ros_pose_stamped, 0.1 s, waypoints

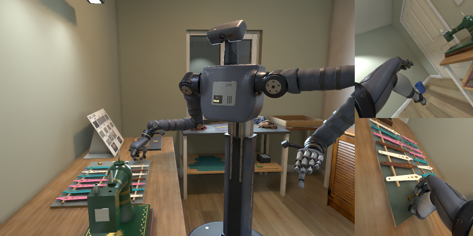R 283 -434 23, 12 -1 -99, 99 -10 12, 6, tips 17 32 106, 18 62 108, 6 44 75, -10 40 66, -21 39 60. L 337 379 153, 72 0 -70, -70 0 -72, 96, tips 15 12 123, 21 -106 124, 4 -106 125, -13 -107 122, -28 -104 102. Base. Camera 1126 480 459, -79 -60 -16, -60 80 -1
right_pose: {position: {x: 0.2830, y: -0.4342, z: 0.0234}, orientation: {x: 0.740, y: 0.670, z: 0.042, w: 0.044}}
right_gripper: {position: 0.0056}
right_thumb: {thumb_x: 0.0174, thumb_y: 0.0321, thumb_z: 0.1063}
right_index: {index_x: 0.0183, index_y: 0.0619, index_z: 0.1078}
right_middle: {middle_x: 0.0061, middle_y: 0.0435, middle_z: 0.0746}
right_ring: {ring_x: -0.0105, ring_y: 0.0403, ring_z: 0.0661}
right_little: {little_x: -0.0212, little_y: 0.0393, little_z: 0.0598}
left_pose: {position: {x: 0.3372, y: 0.3790, z: 0.1527}, orientation: {x: -0.652, y: 0.650, z: -0.277, w: 0.274}}
left_gripper: {position: 0.0960}
left_thumb: {thumb_x: 0.0151, thumb_y: 0.0120, thumb_z: 0.1231}
left_index: {index_x: 0.0211, index_y: -0.1057, index_z: 0.1242}
left_middle: {middle_x: 0.0040, middle_y: -0.1062, middle_z: 0.1253}
left_ring: {ring_x: -0.0125, ring_y: -0.1069, ring_z: 0.1216}
left_little: {little_x: -0.0281, little_y: -0.1044, little_z: 0.1022}
base: {forward: 0.0000, left: 0.0000, turn_left: 0.000}

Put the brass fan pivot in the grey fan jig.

right_pose: {position: {x: 0.2829, y: -0.4343, z: 0.0236}, orientation: {x: 0.736, y: 0.674, z: 0.037, w: 0.040}}
right_gripper: {position: 0.0041}
right_thumb: {thumb_x: 0.0174, thumb_y: 0.0345, thumb_z: 0.1063}
right_index: {index_x: 0.0182, index_y: 0.0594, index_z: 0.1078}
right_middle: {middle_x: 0.0061, middle_y: 0.0439, middle_z: 0.0742}
right_ring: {ring_x: -0.0096, ring_y: 0.0404, ring_z: 0.0659}
right_little: {little_x: -0.0216, little_y: 0.0395, little_z: 0.0599}
left_pose: {position: {x: 0.3372, y: 0.3789, z: 0.1527}, orientation: {x: -0.652, y: 0.650, z: -0.277, w: 0.274}}
base: {forward: 0.0011, left: 0.0000, turn_left: 0.000}
